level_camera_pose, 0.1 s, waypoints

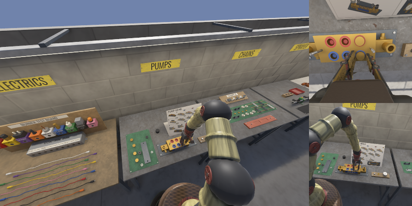R 289 978 465, 0 100 0, 96 0 29, 37. Base. Camera 1058, 0 69 72, 100 0 0
R572744366500600500596500529037 B500500500

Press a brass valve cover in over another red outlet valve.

R567734364501600501596499529044
